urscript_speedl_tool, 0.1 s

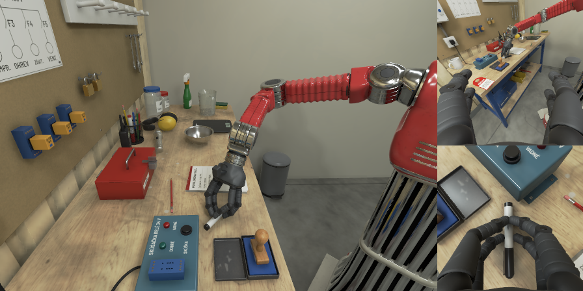R 8 474 481, -30 86 -42, -80 1 60, 0, tips 18 -7 146, 18 5 146, -18 12 146, -18 -18 146. L 459 272 96, -65 26 71, 76 19 63, 126, tips 18 74 147, 18 -74 147, -18 -74 147, -18 74 147. Camera 498, 1 47 88, 100 -3 0

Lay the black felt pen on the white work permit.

speedl(in_tool([0.006, -0.001, -0.017, 0.00, 0.00, 0.00]), a=5) # right
rq_move(255) # right
set_thumb([0.000, 0.000, 0.000]) # right
set_index([0.000, 0.000, 0.000]) # right
set_middle([0.000, 0.000, 0.000]) # right
set_ring([0.000, 0.000, 0.000]) # right
speedl(in_tool([0.000, 0.000, 0.000, 0.00, 0.00, 0.00]), a=5) # left
rq_move(0) # left
set_thumb([0.000, 0.000, 0.000]) # left
set_index([0.000, 0.000, 0.000]) # left
set_middle([0.000, 0.000, 0.000]) # left
set_ring([0.000, 0.000, 0.000]) # left
